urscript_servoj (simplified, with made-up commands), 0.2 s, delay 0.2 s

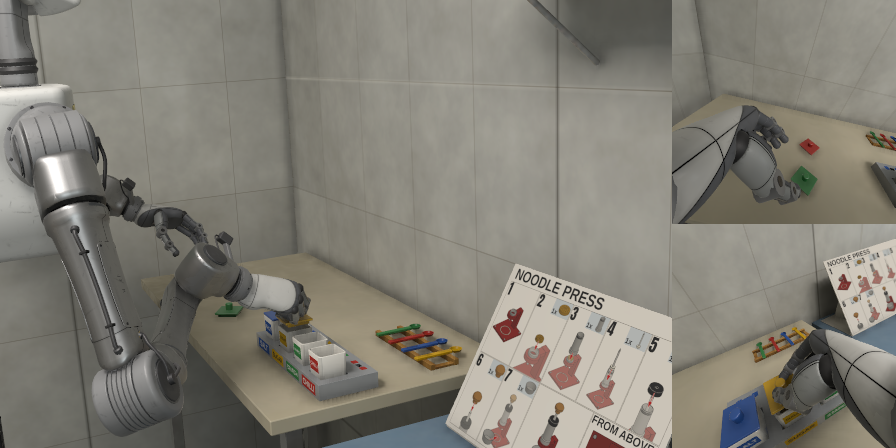R joints 5 31 -56 128 -27 -73 124, 489 -87 107, 45 59 -67, 78 -63 -3, 4, tips 16 37 133, 17 65 134, 7 49 67, -11 47 60. L joints -38 71 -7 135 7 -20 108, 406 366 160, 28 -65 -70, -92 -40 0, 63, tips 12 -11 134, 24 -91 136, 7 -90 135, -11 -91 131. Torso joints 791. Base. Camera -57 -1559 612, 39 89 -21, 91 -41 -6
right: servoj([0.0935, 0.5454, -0.9777, 2.2332, -0.4693, -1.2818, 2.1685])
right: rq_move(246)
right: set_thumb([0.016, 0.037, 0.133])
right: set_index([0.017, 0.065, 0.134])
right: set_middle([0.007, 0.049, 0.067])
right: set_ring([-0.011, 0.047, 0.060])
left: servoj([-0.6600, 1.2450, -0.1282, 2.3501, 0.1197, -0.3444, 1.8849])
left: rq_move(99)
left: set_thumb([0.012, -0.011, 0.134])
left: set_index([0.024, -0.091, 0.136])
left: set_middle([0.007, -0.090, 0.135])
left: set_ring([-0.011, -0.091, 0.131])
set_torso([0.791])
set_base([0.000, 0.000, 0.0000])

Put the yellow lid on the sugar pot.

right: servoj([0.0852, 0.5587, -0.9697, 2.2265, -0.4414, -1.2439, 2.1742])
right: rq_move(255)
right: set_thumb([0.016, 0.050, 0.129])
right: set_index([0.019, 0.051, 0.130])
left: set_index([0.024, -0.090, 0.136])
set_base([0.000, 0.000, 0.0004])
